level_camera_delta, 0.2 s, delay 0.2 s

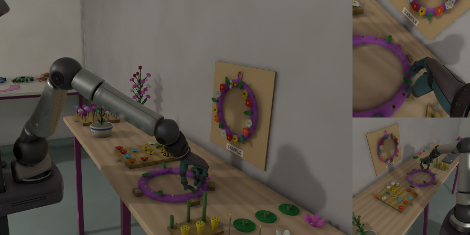R 70 509 1012, 0 100 0, 85 0 53, 29, tips 15 25 124, 24 69 125, 6 69 126, -10 41 62, -22 40 55. Base. Camera 557, 1 26 96, 100 -3 0

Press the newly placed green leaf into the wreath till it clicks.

R522495504500500500499t500500500i500500500m500500500r500500503l501499503 B500500500
